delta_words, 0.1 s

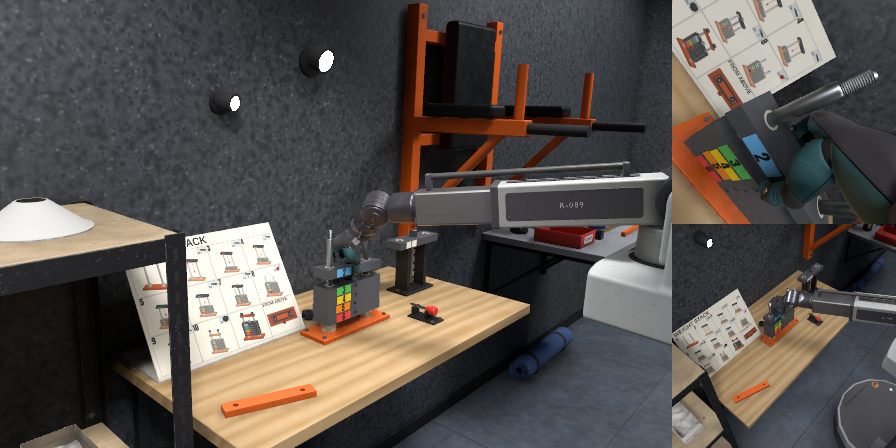R 29 436 1400, 14 95 26, -83 -3 56, 44, tips 22 11 123, 24 73 123, 5 68 124, -7 29 63, -17 31 56. Base. Camera 586, 0 21 98, 100 -2 0

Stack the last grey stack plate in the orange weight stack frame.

R up 1 near 1 tipaway 0 close 3t498501500i499500500m500498499r500500499l501500500 B500500500
